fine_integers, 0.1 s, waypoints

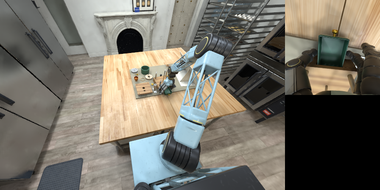R 703 -270 957, 1 1 -100, -15 99 1, 93, tips 0 -62 177, 30 97 176, 0 55 178, -30 97 175. Base. Camera 15 186 1793, 62 -14 -77, -22 -98 0
70315,-27047,95747,-2354,31186,141,9312,0,-6191,17684,3034,9655,17578,0,5451,17808,-3034,9658,17544,0,0,0

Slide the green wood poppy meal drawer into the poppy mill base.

70346,-26958,95934,-2227,31192,-13,10703,0,-6791,17584,3034,12064,15990,0,6251,17808,-3034,12290,15791,24,0,-7
